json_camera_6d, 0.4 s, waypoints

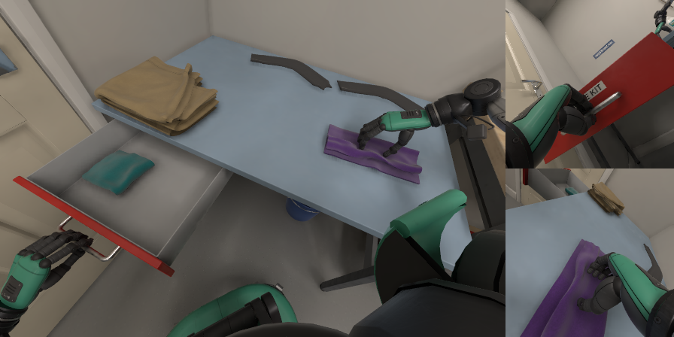R 358 -58 563, -14 61 78, -93 -36 12, 55, tips 15 12 125, 21 81 125, 4 81 126, -12 82 122, -27 85 110. L -396 178 457, 32 -35 88, -31 84 44, 0, tips 15 -42 123, 20 -53 124, 4 -53 124, -13 -56 121, -28 -56 109. Base. Head -25 42. Camera 1207, 9 -59 -80
{"right": {"position": [0.358, -0.058, 0.563], "rotation": [-0.355, 0.708, -0.610, -0.925, -0.361, 0.119], "gripper": 0.055, "thumb": [0.015, 0.012, 0.125], "index": [0.021, 0.081, 0.125], "middle": [0.004, 0.081, 0.126], "ring": [-0.012, 0.082, 0.122], "little": [-0.027, 0.085, 0.110]}, "left": {"position": [-0.396, 0.178, 0.457], "rotation": [0.897, 0.410, -0.162, -0.305, 0.843, 0.442], "gripper": 0.000, "thumb": [0.015, -0.042, 0.123], "index": [0.020, -0.053, 0.124], "middle": [0.004, -0.053, 0.124], "ring": [-0.013, -0.056, 0.121], "little": [-0.028, -0.056, 0.109]}, "base": [0.000, 0.000, 0.000], "head": [-0.436, 0.733]}

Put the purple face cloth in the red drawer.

{"right": {"position": [0.356, -0.053, 0.568], "rotation": [-0.354, 0.709, -0.610, -0.925, -0.361, 0.118], "gripper": 0.054, "thumb": [0.015, 0.012, 0.124], "index": [0.021, 0.082, 0.125], "middle": [0.004, 0.081, 0.126], "ring": [-0.012, 0.082, 0.122], "little": [-0.027, 0.085, 0.110]}, "left": {"position": [-0.397, 0.178, 0.455], "rotation": [0.898, 0.403, -0.176, -0.294, 0.848, 0.441], "gripper": 0.000, "thumb": [0.022, -0.075, 0.104], "index": [0.020, -0.035, 0.114], "middle": [0.004, -0.051, 0.123], "ring": [-0.013, -0.053, 0.120], "little": [-0.027, -0.050, 0.107]}, "base": [0.000, 0.000, 0.000], "head": [-0.436, 0.733]}
